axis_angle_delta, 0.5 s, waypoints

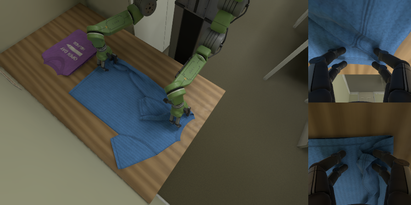R 399 -276 747, -4 0 -100, -100 -6 4, 58, tips 18 -37 146, 18 37 146, -18 37 146, -18 -37 146. L 380 303 752, -4 30 -95, -100 -7 2, 60, tips 18 38 147, 18 -38 146, -18 -38 147, -18 38 147. Base. Camera 694 369 1576, -32 -27 -91, -67 75 1

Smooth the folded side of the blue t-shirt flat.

right position: -0.6 0.0 -0.2; rotation: -0.20 -0.98 -0.06 0.8; gripper: 7.6; thumb: 0.0 -0.9 0.0; index: 0.0 1.0 0.1; middle: 0.0 1.0 0.0; ring: 0.0 -1.1 0.1
left position: -0.9 0.0 -0.1; rotation: 0.39 0.64 0.66 0.4; gripper: 9.0; thumb: 0.0 1.5 0.0; index: 0.0 -1.5 0.0; middle: 0.0 -0.9 0.0; ring: 0.0 0.9 0.0
base: 0.0 0.0 0.0
